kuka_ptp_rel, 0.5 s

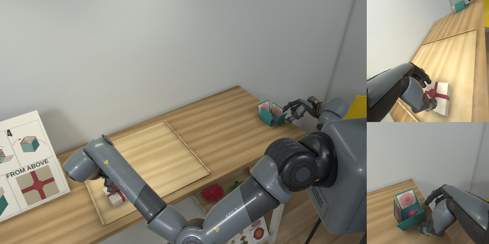R joints 13 18 -36 113 3 -58 83, 578 5 34, 21 67 -71, 95 -30 0, 30, tips 17 14 123, 26 78 125, 6 44 75, -13 40 67. L joints -20 48 59 92 78 -96 -50, 273 686 62, -1 0 -100, -96 27 1, 39, tips 17 -19 124, 26 -75 125, 6 -75 124, -13 -40 67. Torso joints 630. Camera -397 480 833, 78 -3 -63, -8 -100 -5

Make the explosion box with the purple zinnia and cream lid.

R: GRIP(30.4)
L: PTP_REL {A1 0.03, A2 -1.49, A3 -0.94, A4 -0.40, A5 -0.77, A6 1.58, A7 -1.05}
L: GRIP(36.3)
L: SET_thumb({thumb_x 0.1, thumb_y 2.0, thumb_z 0.1})
L: SET_index({index_x -0.3, index_y 0.6, index_z 0.0})
L: SET_middle({middle_x 0.0, middle_y 1.7, middle_z 0.0})
L: SET_ring({ring_x -0.1, ring_y 0.5, ring_z 0.4})
